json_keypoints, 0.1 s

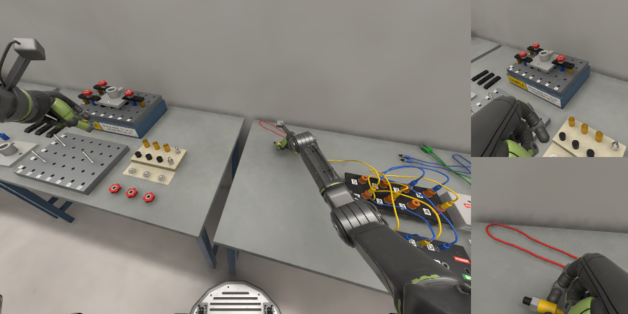R 706 -206 22, 27 39 -88, 82 -57 0, 2, tips 18 34 106, 18 58 108, 6 44 66, -10 41 59, -22 40 54. L 469 362 337, 30 -36 -89, -76 -64 0, 11, tips 17 -28 106, 17 -65 108, 6 -43 74, -10 -40 66, -21 -39 59. Base. Head 0 48. Camera 103 2 620, 67 0 -75, 0 -100 0
{"right": {"points": [672.9, -252.7, 127.4, 696.6, -199.3, 21.9, 715.0, -212.1, 22.0], "thumb": [17.9, 33.7, 106.0], "index": [18.3, 57.9, 107.7], "middle": [6.2, 44.3, 66.4], "ring": [-10.3, 41.4, 59.2], "little": [-22.0, 40.3, 53.6]}, "left": {"points": [433.3, 404.4, 443.7, 456.9, 351.7, 337.4, 480.5, 371.7, 337.2], "thumb": [17.4, -28.4, 106.0], "index": [17.5, -65.2, 107.6], "middle": [6.3, -43.4, 73.8], "ring": [-10.0, -40.4, 65.7], "little": [-21.2, -38.9, 59.2]}, "base": [0.0, 0.0, 0.000], "head": [0.001, 0.839]}

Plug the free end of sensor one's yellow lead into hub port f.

{"right": {"points": [658.8, -264.2, 174.4, 682.2, -211.1, 68.8, 699.3, -222.6, 68.9], "thumb": [18.9, 41.7, 102.0], "index": [20.3, 48.9, 102.8], "middle": [6.1, 44.3, 64.4], "ring": [-10.3, 42.9, 57.0], "little": [-21.0, 41.3, 51.6]}, "left": {"points": [432.7, 404.2, 444.0, 456.3, 351.6, 337.6, 480.1, 371.6, 337.5], "thumb": [17.8, -27.8, 106.5], "index": [17.2, -65.3, 107.3], "middle": [6.3, -43.5, 74.0], "ring": [-10.1, -40.5, 65.9], "little": [-20.9, -38.9, 59.2]}, "head": [-0.001, 0.837]}
